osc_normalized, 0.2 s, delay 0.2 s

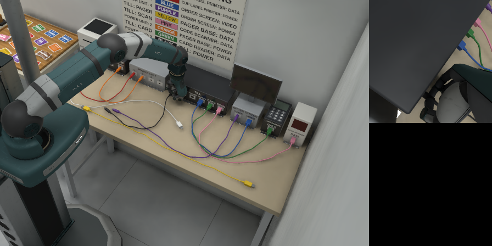R 232 609 878, -61 1 -79, 79 -8 -61, 0, tips 18 37 105, 18 57 107, 7 44 63. Base. Camera 775 -483 2039, -26 62 -74, 89 45 6

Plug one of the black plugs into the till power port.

[-0.005, 0.000, -0.015, 0.000, 0.000, 0.000, 1.00, 0.000, 0.000, 0.000, 0.000, 0.000, 0.000, 0.000, 0.000, 0.000, 0.000, 0.000, 0.000]
